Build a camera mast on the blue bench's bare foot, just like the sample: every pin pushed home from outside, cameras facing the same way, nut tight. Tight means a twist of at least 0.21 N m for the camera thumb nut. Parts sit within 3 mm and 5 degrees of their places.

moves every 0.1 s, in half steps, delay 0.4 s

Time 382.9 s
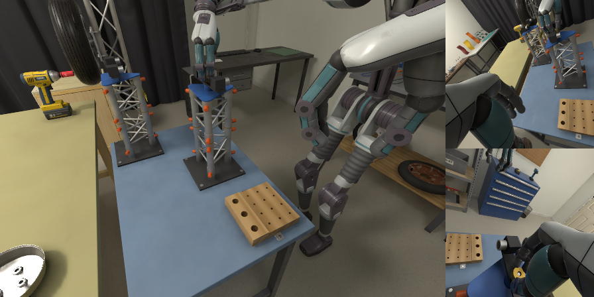C537 R489549414500600496473496404018t520538654i534577654m509578654e514502553 L539538306500600501590501457048t521476653i534408655m510407655e670505275

R498500498501580504500
R496500497501566504500e474518435
R496500499502542502500
R498500500
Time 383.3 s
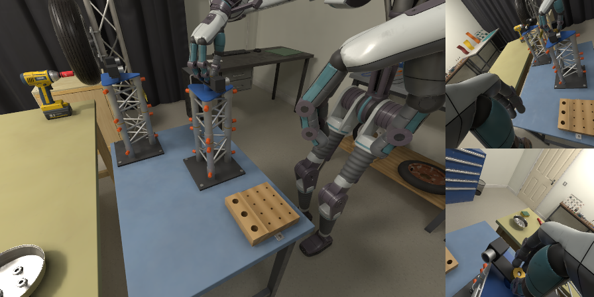C537 R489549414498600496418496443018t521538654i534577654m509578654e513514546 L539538306500600501590501457048t521476653i534408655m510407655e670505275

hold
hold
hold
hold
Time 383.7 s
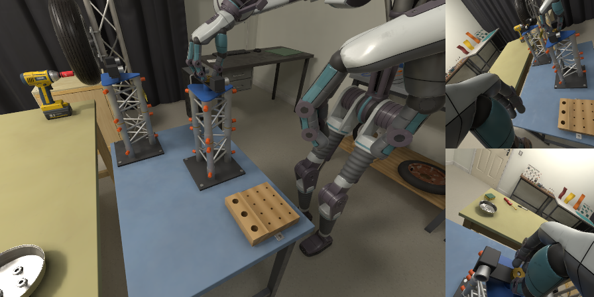C537 R489549414496600497404496471018t521538654i534577654m509578654e510516538 L539538306500600501590501457048t521476653i534408655m510407655e670505275

hold
hold
hold
hold
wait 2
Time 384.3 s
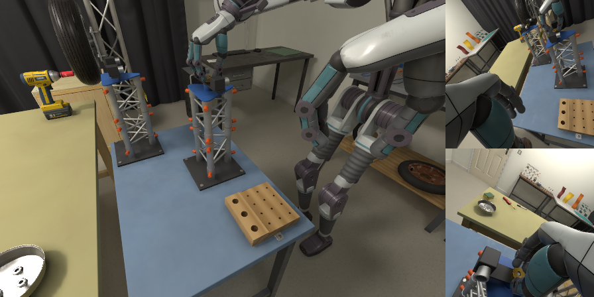C537 R489549414496600498404495471018t521538654i534577654m509578654e509516537 L539538306500600501590501457048t521476653i534408655m510407655e670505275

hold
hold
hold
hold
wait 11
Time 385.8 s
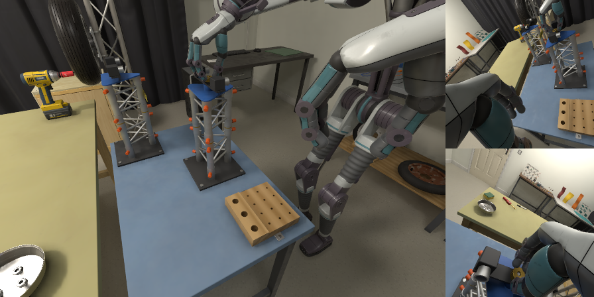C537 R489549414496600498404495471018t521538654i534577654m509578654e509516537 L539538306500600501590501457048t521476653i534408655m510407655e670505275

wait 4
R496500499t502511497i499497499m499495498
Rt501504499i500499500m500498499
R496496499t500499500i500501500m500501500
R498490500
R498484500i500501500m500501500
R498482500500496500500t500500499i500502500m500502500
